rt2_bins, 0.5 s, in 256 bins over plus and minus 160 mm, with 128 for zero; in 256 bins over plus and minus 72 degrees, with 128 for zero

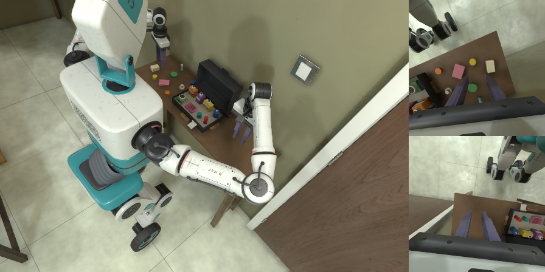R 368 -334 197, 0 0 -100, 4 100 0, 30. L 482 308 91, 1 -1 -100, 29 96 -1, 51. Base. Camera -204 -559 980, 48 33 -81, 71 -69 14

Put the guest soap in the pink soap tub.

0 128 128 128 128 128 128 196 130 168 99 128 129 130 154 128 128 128
